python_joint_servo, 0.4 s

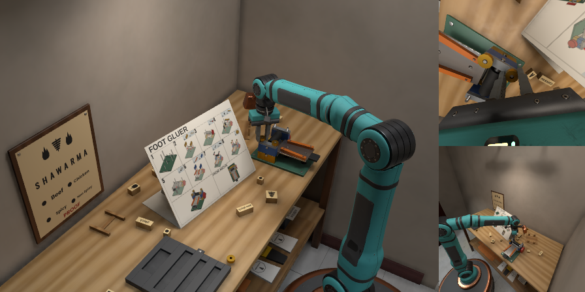R joints 29 -3 107 0 77 16, 548 -267 109, 0 0 -100, 70 71 0, 24. Base. Camera -43 1081 1110, 41 -70 -58, -86 -51 2
arm.servo_j([0.502, -0.060, 1.861, 0.001, 1.341, 0.279])
arm.gripper.move(0.024)
base.move(0.000, 0.000, 0.000)

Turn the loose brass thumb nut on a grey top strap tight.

arm.servo_j([0.502, -0.062, 1.861, 0.004, 1.341, 1.221])
arm.gripper.move(0.014)
